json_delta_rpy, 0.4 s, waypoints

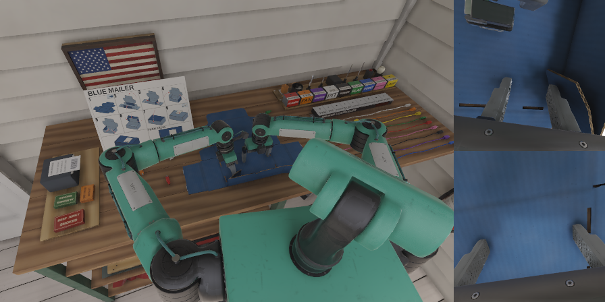R 600 -59 15, 2 0 -100, 17 -99 0, 106. L 530 61 33, -18 -21 -96, -96 -16 22, 45. Base. Camera -65 179 893, 63 -10 -77, -13 -99 2

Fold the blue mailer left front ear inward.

{"right": {"position": {"x": -0.8, "y": -0.6, "z": -18.8}, "rotation": {"roll": -1.3, "pitch": -0.3, "yaw": 0.4}}, "left": {"position": {"x": -19.1, "y": -14.6, "z": -9.6}, "rotation": {"roll": -0.4, "pitch": 0.9, "yaw": 0.5}}}
